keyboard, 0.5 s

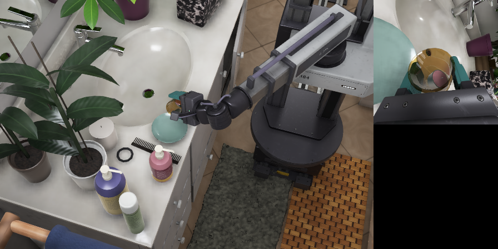R -61 1197 847, -73 40 55, -8 -85 52, 53. Base. Camera 1257, -2 84 54, 100 2 0

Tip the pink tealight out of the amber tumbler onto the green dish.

> a7 r6 s5 i15 q1 l9 x5
